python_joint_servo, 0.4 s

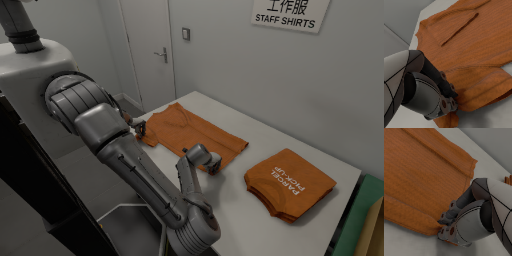R joints 8 54 -55 113 1 -56 71, 484 -295 24, -2 0 -100, 100 0 -2, 0, tips 17 40 136, 26 55 136, 9 57 136, -12 51 132. L joints 10 41 -74 125 -17 -92 98, 374 167 43, -1 0 -100, -95 -31 1, 0, tips 17 -42 135, 25 -54 135, 9 -55 137, -11 -51 132. Torso joints 871. Base. Camera 3 -677 792, 53 57 -63, 72 -70 -2
right.servo_j([0.141, 0.939, -0.953, 1.975, 0.022, -0.971, 1.244])
right.gripper.move(0.000)
right.move_thumb(0.017, 0.040, 0.136)
right.move_index(0.026, 0.055, 0.136)
right.move_middle(0.009, 0.057, 0.136)
right.move_ring(-0.012, 0.051, 0.132)
left.servo_j([0.172, 0.710, -1.297, 2.183, -0.291, -1.612, 1.703])
left.gripper.move(0.000)
left.move_thumb(0.017, -0.042, 0.135)
left.move_index(0.025, -0.054, 0.135)
left.move_middle(0.009, -0.055, 0.137)
left.move_ring(-0.011, -0.051, 0.132)
torso.move(0.871)
base.move(0.000, 0.000, 0.000)

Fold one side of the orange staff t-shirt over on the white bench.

right.servo_j([0.181, 0.958, -0.959, 1.999, 0.108, -1.007, 1.224])
right.move_thumb(0.023, 0.085, 0.112)
right.move_index(0.018, 0.031, 0.123)
right.move_middle(0.006, 0.044, 0.129)
right.move_ring(-0.011, 0.051, 0.131)
left.servo_j([0.239, 0.736, -1.264, 2.256, -0.170, -1.649, 1.639])
left.move_thumb(0.023, -0.083, 0.113)
left.move_index(0.020, -0.033, 0.124)
left.move_middle(0.005, -0.039, 0.128)
left.move_ring(-0.011, -0.052, 0.132)
torso.move(0.872)
